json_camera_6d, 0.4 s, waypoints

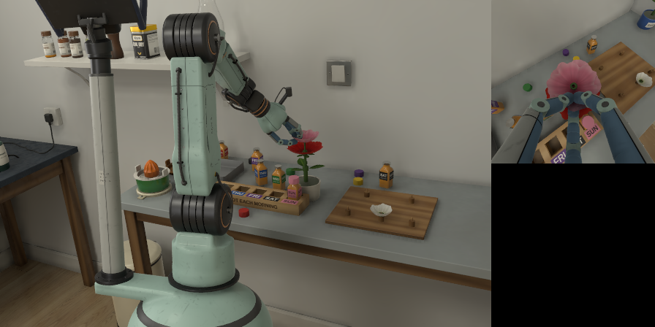R 151 -79 1512, 68 50 54, 9 67 -74, 1, tips 0 -7 147, 7 4 147, -8 6 147. Base. Camera 702, -7 -93 -37
{"arm": {"position": [0.151, -0.079, 1.512], "rotation": [0.730, -0.548, -0.409, 0.093, 0.672, -0.735], "gripper": 0.001, "thumb": [0.000, -0.007, 0.147], "index": [0.007, 0.004, 0.147], "middle": [-0.008, 0.006, 0.147]}, "base": [0.000, 0.000, 0.000]}

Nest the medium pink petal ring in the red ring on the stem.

{"arm": {"position": [0.152, -0.069, 1.516], "rotation": [0.731, -0.547, -0.408, 0.092, 0.671, -0.736], "gripper": 0.000, "thumb": [0.000, -0.002, 0.144], "index": [0.001, 0.001, 0.144], "middle": [-0.002, 0.001, 0.143]}, "base": [0.000, 0.000, 0.000]}
